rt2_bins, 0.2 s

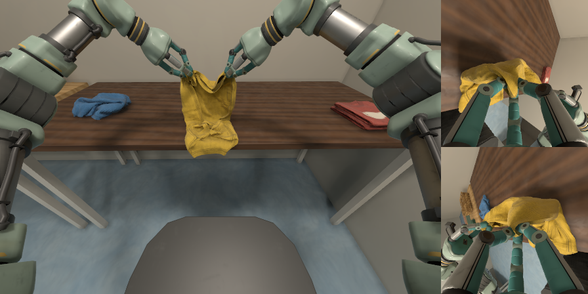R 649 -26 1004, 37 65 -67, -65 -33 -68, 0, tips 0 -4 146, 11 2 151, 2 6 146. L 667 113 1002, 38 -64 -67, 66 -32 68, 1, tips 0 8 147, 8 -6 148, -6 -6 148. Base. Head 0 40. Camera 111 0 1132, 76 0 -65, 0 -100 0

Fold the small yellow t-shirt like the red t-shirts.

0 108 128 121 129 130 129 156 128 128 128 128 128 128 128 129 129 109 128 122 127 130 127 166 128 128 128 128 128 128 128 128 128 128 128 128 128 128
